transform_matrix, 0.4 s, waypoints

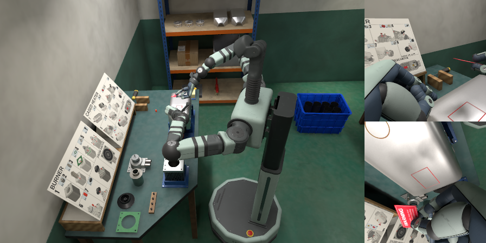R 513 -116 1065, 82 56 -11, -36 36 -86, 0, tips 12 33 104, 14 46 106, 5 37 58, -8 35 52. L 507 -32 1027, 18 -78 -59, -97 -5 -23, 0, tips 18 -37 68, 14 -41 105, 5 -37 62, -8 -34 55. Base. Camera -80 1054 2060, 32 -66 -68, -92 -38 -7
right matrix: 0.443 -0.361 0.821 0.513 -0.746 0.359 0.560 -0.116 -0.497 -0.861 -0.110 1.065; gripper: 0.000; thumb: 0.012 0.033 0.104; index: 0.014 0.046 0.106; middle: 0.005 0.037 0.058; ring: -0.008 0.035 0.052
left matrix: -0.148 -0.972 0.180 0.507 -0.618 -0.052 -0.785 -0.032 0.772 -0.227 -0.593 1.027; gripper: 0.000; thumb: 0.018 -0.037 0.068; index: 0.014 -0.041 0.105; middle: 0.005 -0.037 0.062; ring: -0.008 -0.034 0.055
base: 0.000 0.000 0.000

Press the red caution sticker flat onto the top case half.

right matrix: 0.443 -0.360 0.821 0.512 -0.747 0.359 0.560 -0.115 -0.497 -0.861 -0.110 1.066; gripper: 0.023; thumb: 0.012 0.016 0.105; index: 0.012 0.071 0.101; middle: 0.005 0.037 0.061; ring: -0.008 0.034 0.054
left matrix: -0.148 -0.972 0.180 0.507 -0.617 -0.052 -0.786 -0.031 0.773 -0.227 -0.592 1.028; index: 0.014 -0.040 0.105
